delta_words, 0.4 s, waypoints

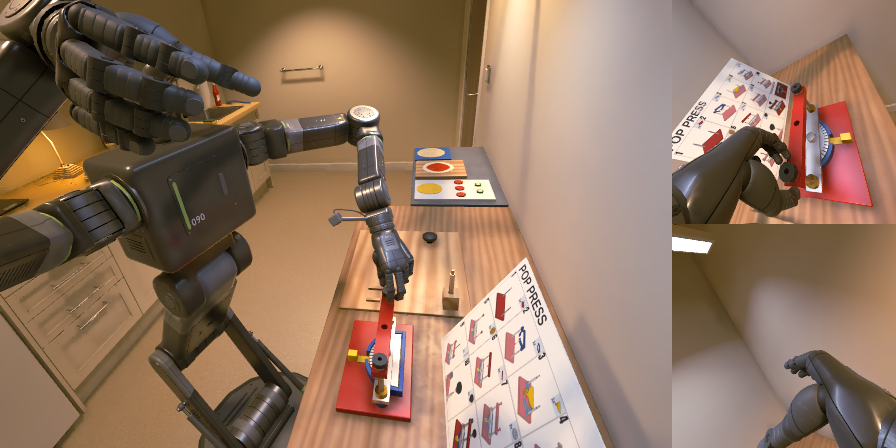R -83 31 262, 91 39 -11, -4 -18 -98, 96, tips 15 -12 123, 21 106 124, 4 106 125, -13 107 122, -28 104 102. L 68 561 641, 0 100 0, -31 0 95, 40, tips 15 -19 124, 24 -74 125, 6 -74 125, -10 -40 65, -21 -39 59. Base. Camera 716, -5 50 86, 100 10 0

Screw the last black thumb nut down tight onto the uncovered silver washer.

R right 0 tipaway 0 L right 0 ccw 7 close 1t500500500i500500500m500500500r500500500l500500500 B500500500
